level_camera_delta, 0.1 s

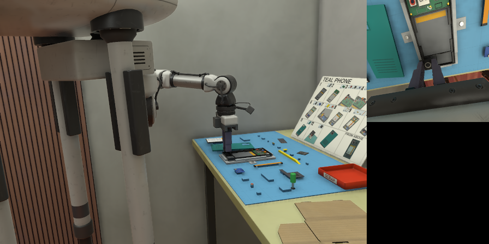R 139 307 994, 0 100 0, 16 0 -99, 18. Base. Camera 346, -1 20 98, 100 6 0

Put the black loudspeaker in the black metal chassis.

R500503501500500500496 B500500500
